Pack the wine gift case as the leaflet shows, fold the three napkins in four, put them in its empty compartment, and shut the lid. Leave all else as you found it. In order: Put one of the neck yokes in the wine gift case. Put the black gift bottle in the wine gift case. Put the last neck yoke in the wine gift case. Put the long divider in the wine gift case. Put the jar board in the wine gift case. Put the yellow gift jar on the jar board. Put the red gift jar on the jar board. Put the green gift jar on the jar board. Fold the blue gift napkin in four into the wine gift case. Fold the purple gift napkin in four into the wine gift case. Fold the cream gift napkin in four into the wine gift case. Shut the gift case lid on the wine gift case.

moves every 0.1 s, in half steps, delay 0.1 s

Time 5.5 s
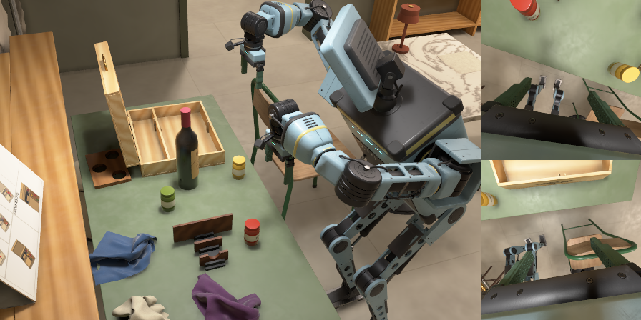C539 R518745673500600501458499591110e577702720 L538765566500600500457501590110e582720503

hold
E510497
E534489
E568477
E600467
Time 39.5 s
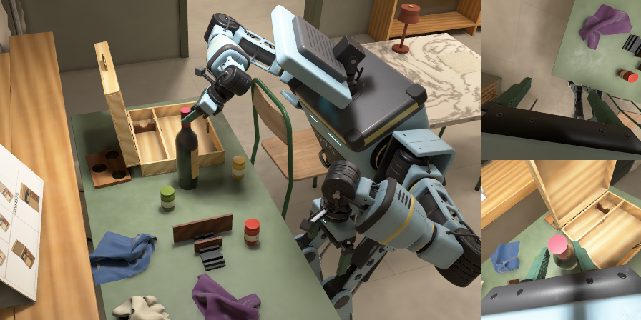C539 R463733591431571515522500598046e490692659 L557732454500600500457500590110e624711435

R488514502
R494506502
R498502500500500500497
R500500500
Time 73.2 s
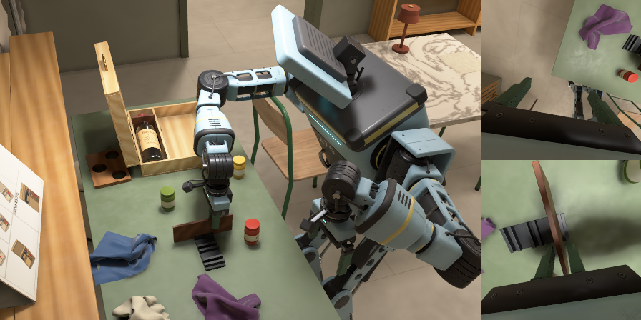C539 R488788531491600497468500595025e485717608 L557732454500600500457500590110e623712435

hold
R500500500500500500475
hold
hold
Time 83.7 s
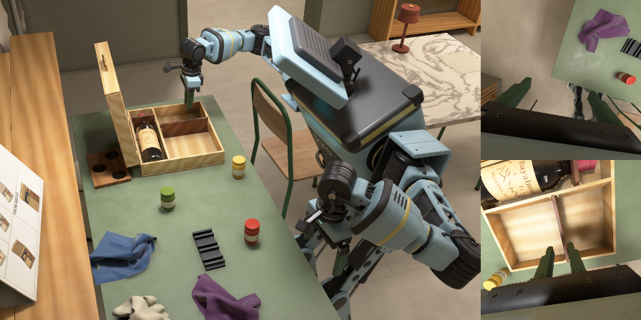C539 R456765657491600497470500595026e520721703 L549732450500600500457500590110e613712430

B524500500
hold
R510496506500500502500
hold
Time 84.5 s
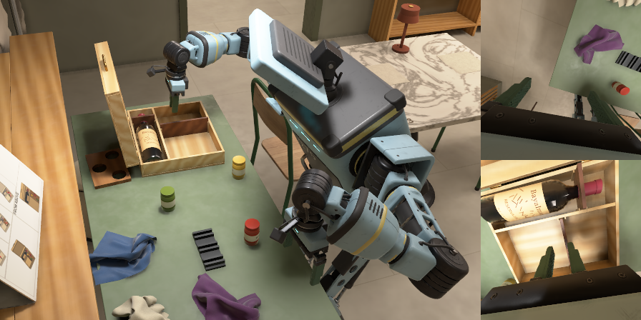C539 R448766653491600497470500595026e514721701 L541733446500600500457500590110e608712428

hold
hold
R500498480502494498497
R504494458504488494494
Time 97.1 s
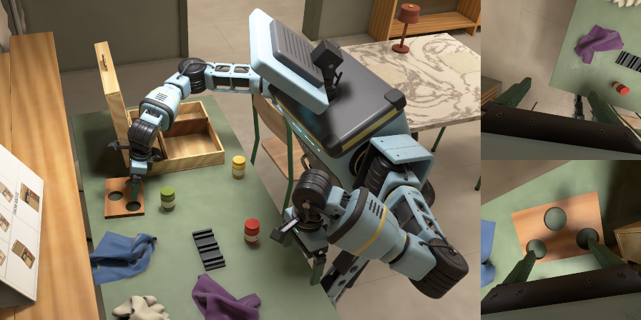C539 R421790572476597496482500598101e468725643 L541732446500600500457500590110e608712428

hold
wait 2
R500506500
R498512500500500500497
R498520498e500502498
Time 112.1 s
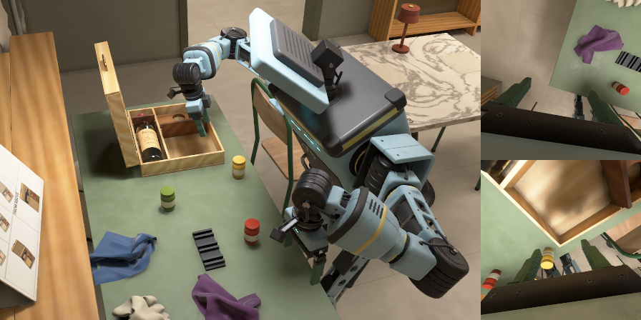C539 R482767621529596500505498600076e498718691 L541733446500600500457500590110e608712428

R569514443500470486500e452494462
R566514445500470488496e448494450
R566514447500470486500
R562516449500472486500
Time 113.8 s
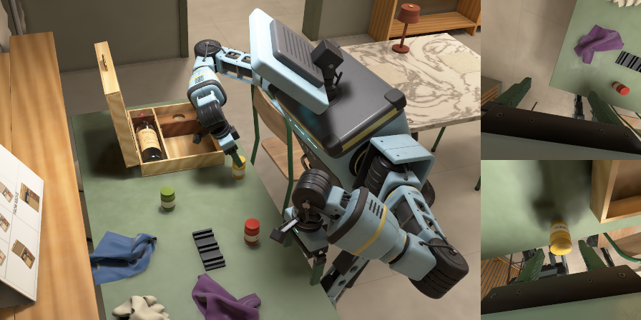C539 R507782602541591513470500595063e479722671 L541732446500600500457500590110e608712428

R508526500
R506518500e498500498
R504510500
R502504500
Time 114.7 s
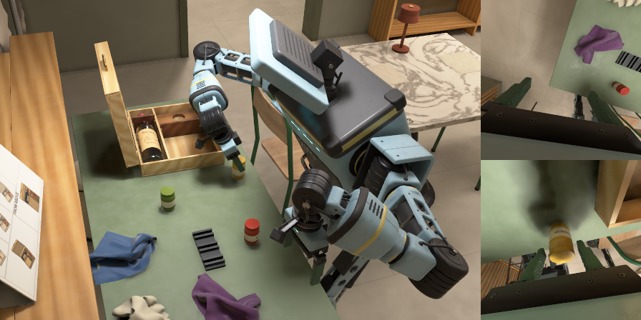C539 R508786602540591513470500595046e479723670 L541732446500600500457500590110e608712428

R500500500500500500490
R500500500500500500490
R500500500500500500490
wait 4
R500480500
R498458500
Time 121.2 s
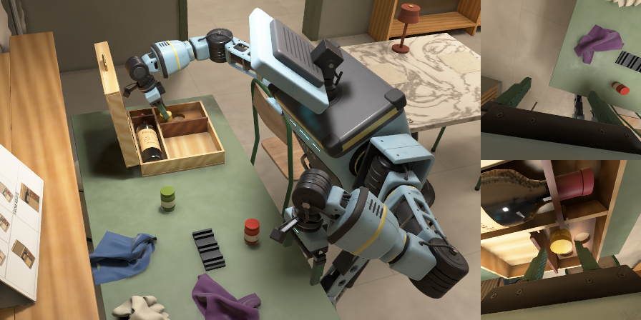C539 R439774665540591513470500595054e490715683 L541732446500600500457500590110e608712428

R522462448498500504505
R531476432498500508500e510488508 Le500500502
R535484422498500508500
R537486416496500508500
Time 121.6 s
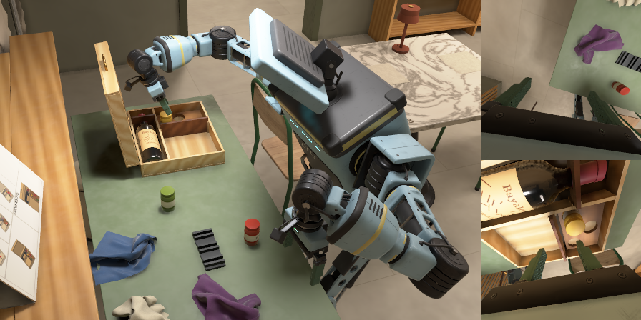C539 R444766653535593512470500595059e492713685 L541732447500600500457500590110e608712428

R537488418496502508503
R537488418496502508500
R537488418496500508500
R537486418496500508500e486486482
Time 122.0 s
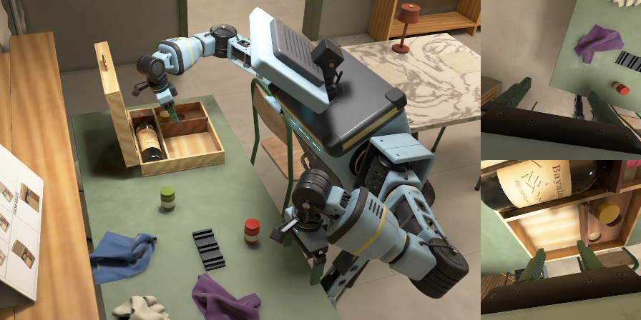C539 R452764634529595509471499596062e490712684 L541732447500600500457500590110e608712428

R537488418496500506500e482482478
R537492418496500506500e478480472
R539494420496500506503
R541498420498500506500
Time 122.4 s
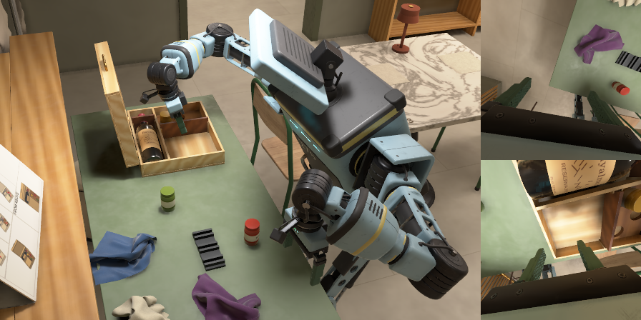C539 R460761616523597507470500595062e486708678 L541732446500600500457500590110e608712428

R543502420498500504504
R543504420498500504500
R543504420498500504504e470482450
R543502420498500504500e471476442
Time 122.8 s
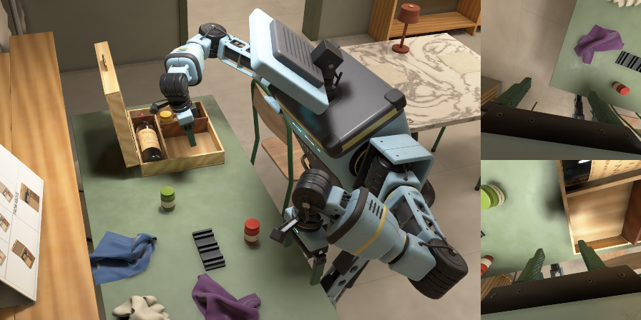C539 R469762599519598507470499595067e479705668 L541732446500600500457500590110e608712428

R543502418496500504500
R541502420496500504500
R541504422498500504500
R541504422498500504500e479480424
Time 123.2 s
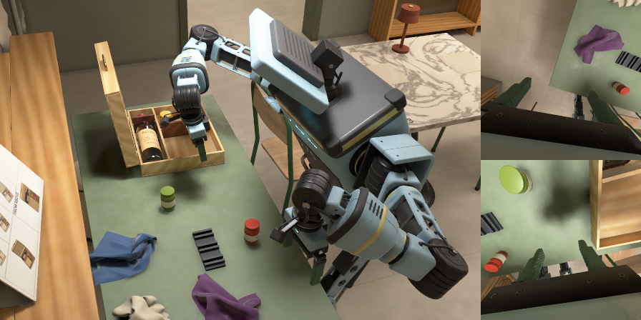C539 R478762581515599505470500595067e472701652 L541732446500600500457500590110e608712428

R543502420498500504503
R543502420498500504500
R543504420498500504500
R541504420498500504500
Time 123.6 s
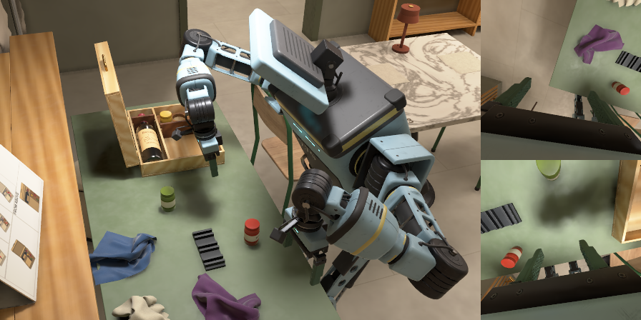C539 R488763563512599504470499595070e469698634 L541732446500600500457500590110e608712428

R543504422498500504500e501486414
R547508424
R553514428498500502500
R557520434
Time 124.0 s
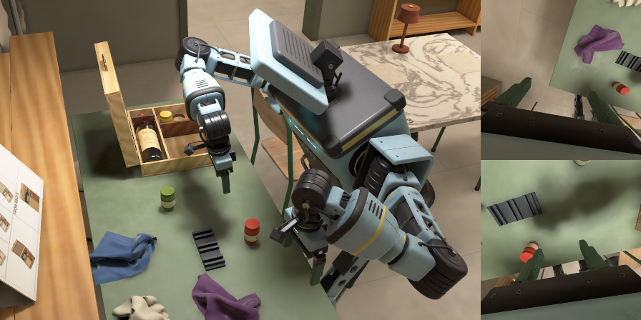C539 R497765546509600504470499595070e470696614 L541732446500600500457500590110e608712428

R559524439
R561526439e521504418
R557526442
R546530454
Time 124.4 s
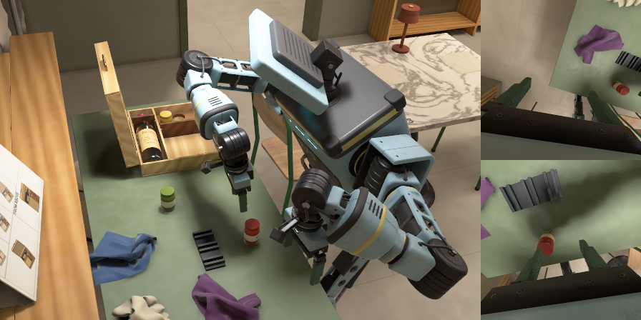C539 R510770532508600503470500595070e474698596 L541732446500600500457500590110e608712428

R536532466
R520532480
R508528492
R502516498
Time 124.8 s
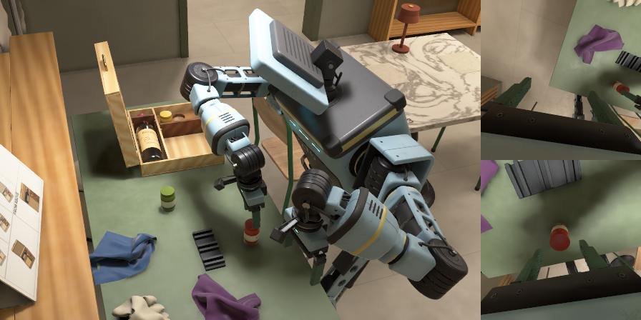C539 R517777526508600503470500595070e476702589 L541733446500600500457500590110e608712428

R500506500
hold
hold
R500506500
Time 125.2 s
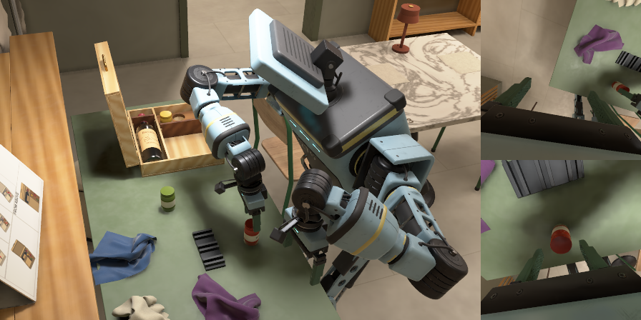C539 R517778525508600503470500595070e476703589 L541732446500600500457500590110e608712428

R500512500500500500495
R500518500
R500522500500500500496
R500524500
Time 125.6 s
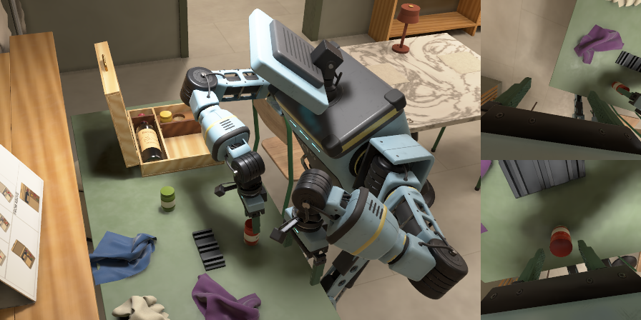C539 R517782525508600503470500595061e476705588 L541732446500600500457500590110e608712428

R498524502
R498520502
R500512500
hold
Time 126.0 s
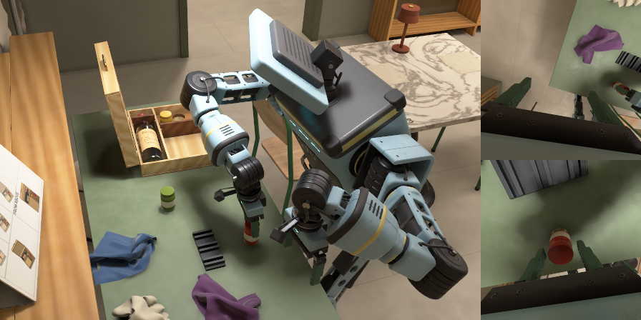C539 R516786526508600503470500595061e475707587 L541732446500600500457500590110e608712428

hold
R500500500500500500460
R500500500500500500460
R500500500500500500460
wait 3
R500500500500500500460
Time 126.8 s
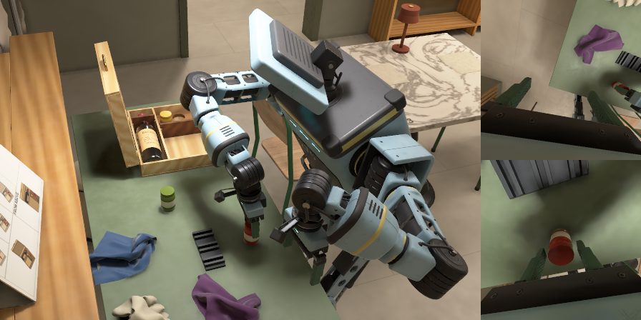C539 R516786526508600503470500595046e475707587 L541732446500600500457500590110e608712428

R500500500500500500490
R500500500500500500490
R500500500500500500490
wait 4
R498480500
R494458500e500472508
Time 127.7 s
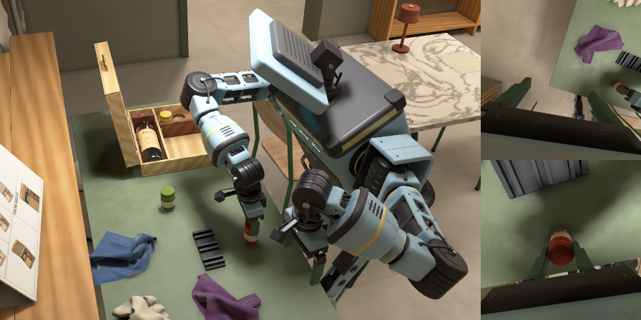C539 R516785526508600503470500595044e475707588 L541733446500600500457500590110e608712428

R490440500e502460514
R486432508
R472442526
R456460548
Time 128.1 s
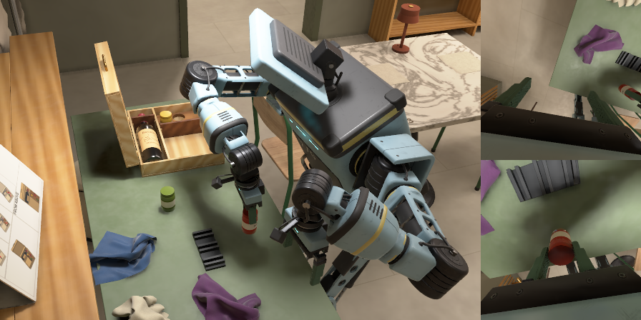C539 R513772528508600503470500595044e474699593 L541733446500600500457500590110e608712428

R443472562
R441478567e479486586
R441480569e483490588
R441478569e487494590
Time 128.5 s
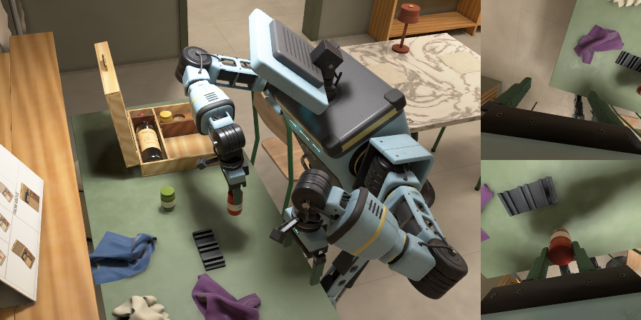C539 R500767543509600502470500595044e470697612 L541733447500600500457500590110e608712428

R439478569e493494588
R441482569e497498586
R443482570e501502586
R447484574500500502500e507502586
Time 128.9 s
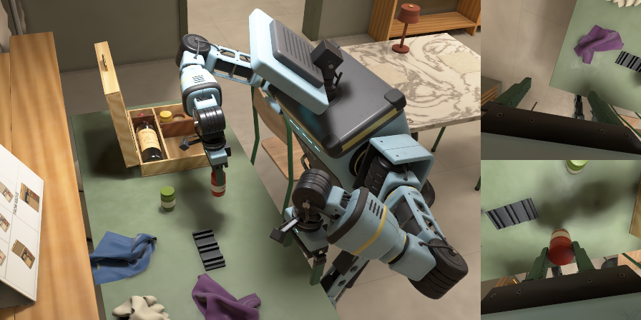C539 R488762558509600503470500595044e469696632 L541732446500600500457500590110e608712428

R455490578e511508586
R461494584e517508590
R465496586
R465496584
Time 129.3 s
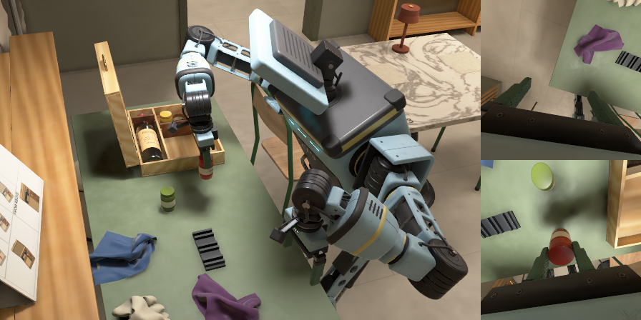C539 R479761577508600502470500595044e473699652 L541732447500600500457500590110e608712428

R465496584
R465496586
R465496586e539518576
R463496586e541520570
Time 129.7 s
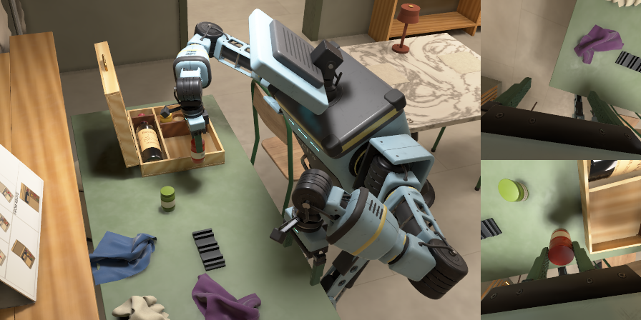C539 R471760596509600502470500595044e481703670 L541733446500600500457500590110e608712428

R465496584e541522562
R465496586e545522562
R465496586500500502500
R465496586
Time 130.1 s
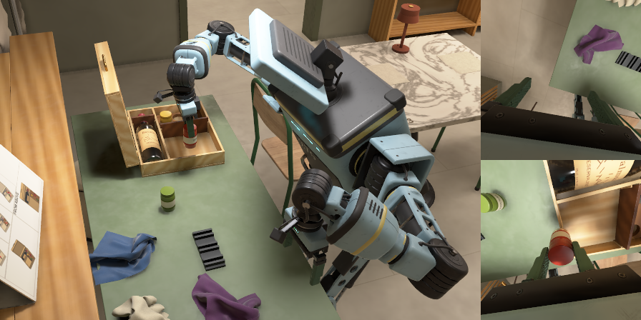C539 R464759615508600502470501595044e491709684 L541732446500600500457500590110e608712428

R465496586
R467496586
R473498588
R477500590
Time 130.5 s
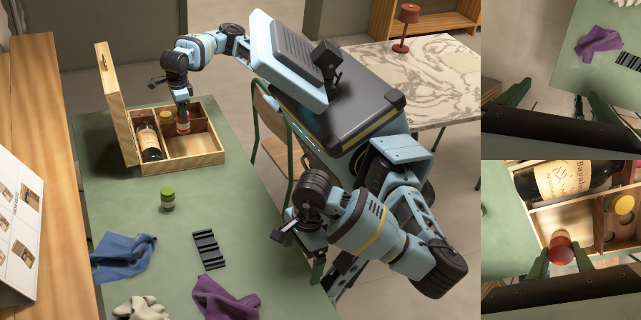C539 R457759634509600502470501595044e500715693 L541733446500600500457500590110e608712428

R481500592
R483498590
R485498592
R485500592502500502500
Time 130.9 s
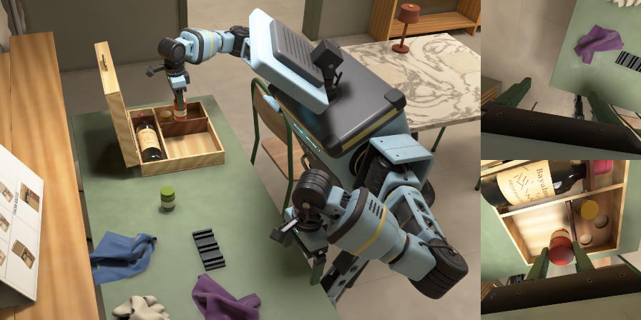C539 R454759654509600502470501595044e510720698 L541732446500600500457500590110e608712428

R485500590
R483500590
R483502590
R485508582
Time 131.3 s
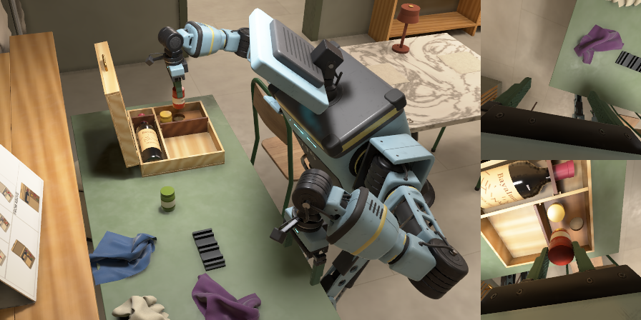C539 R451759674509600502470501595044e516722701 L541732447500600500457500590110e608712428

R489530560e516514504
R494554534e514516504
R496564516
R498560504
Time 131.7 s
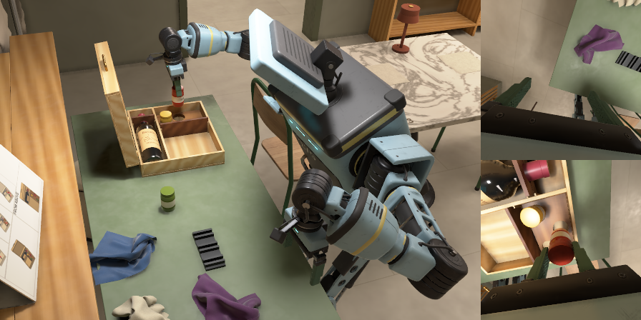C539 R449770684509600502470500595044e518724702 L541732447500600500457500590110e608712428

R500550500
R502536498
R502518498
hold
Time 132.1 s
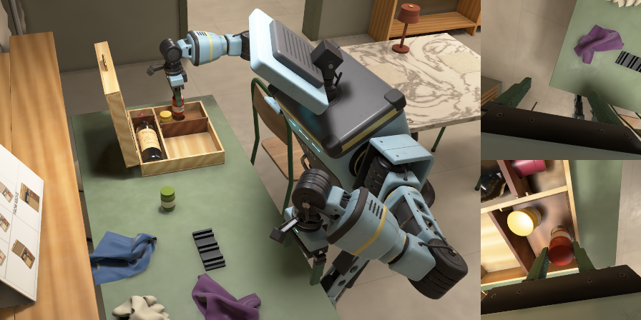C539 R449778684509600503470500595044e519725703 L541732447500600500457500590110e608712428

hold
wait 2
R500502500
R500506498
R500512498
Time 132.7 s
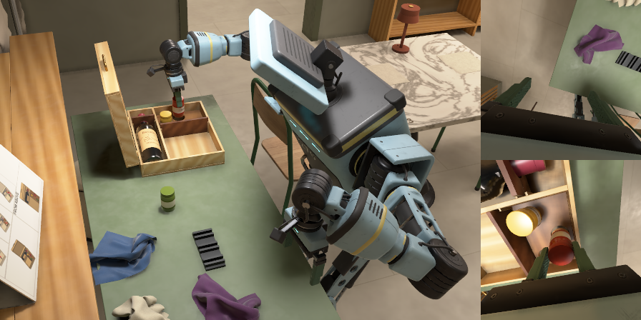C539 R449779683509600503470500595044e519725703 L541732447500600500457500590110e608712428

R500514498
R500516500
R500516500
R500514500
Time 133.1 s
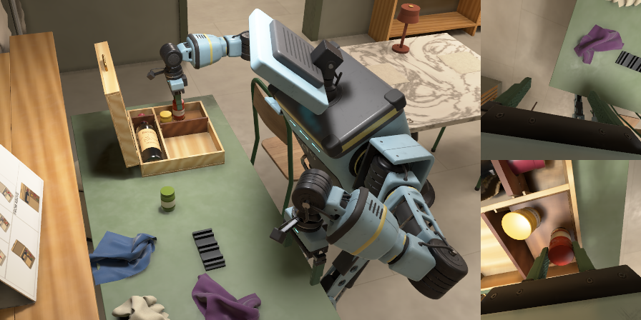C539 R449782683508600503470500595044e519725703 L541732447500600500457500590110e608712428

R500512500
R500508500
R500506500
hold
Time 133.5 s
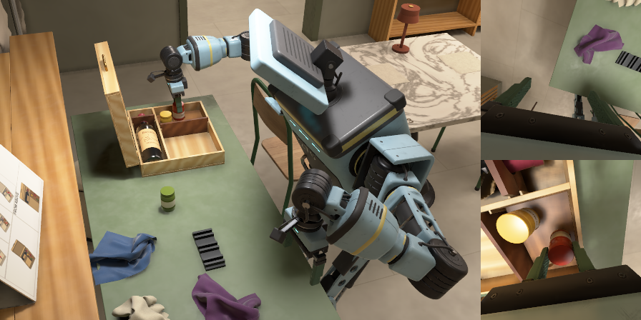C539 R449784683508600503470500595044e519725703 L541732446500600500457500590110e608712428

hold
R500500500500500500510
hold
R500498500
hold
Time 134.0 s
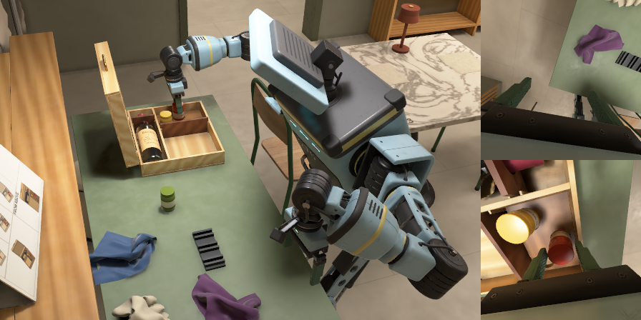C539 R449784683509600503470500595054e519725703 L541732447500600500457500590110e608712428

hold
hold
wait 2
R500480500
R500458500
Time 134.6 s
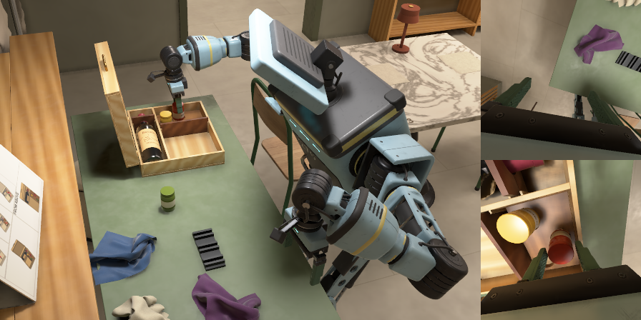C539 R449783683508600503470500595054e519724703 L541732447500600500457500590110e608712428

R500440496
R502432490500500500503
R504440470
R506456448
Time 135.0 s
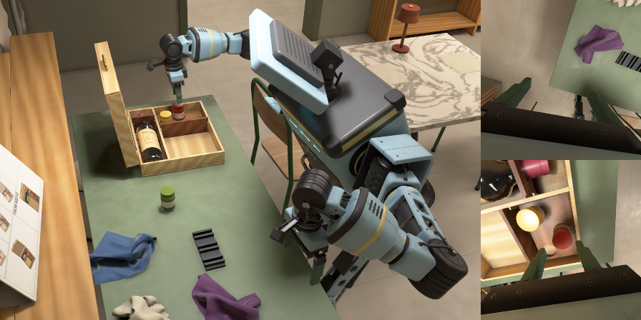C539 R450769680508600503470500595057e518723702 L541732447500600500457500590110e608712428

R509474428
R513484416500500498504
R513490410
R513490408
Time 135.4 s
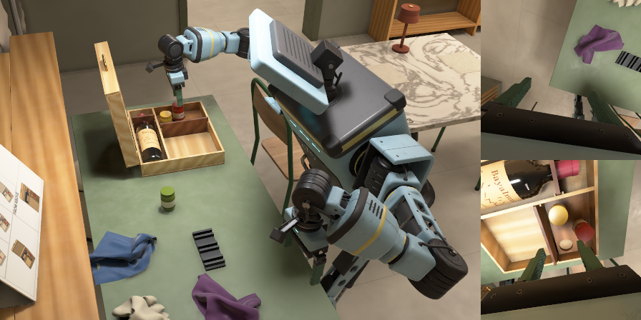C539 R452765663508600503470500595061e513721700 L541732446500600500457500590110e608712428

R513490408
R513488410498500500503
R511490412
R509494410
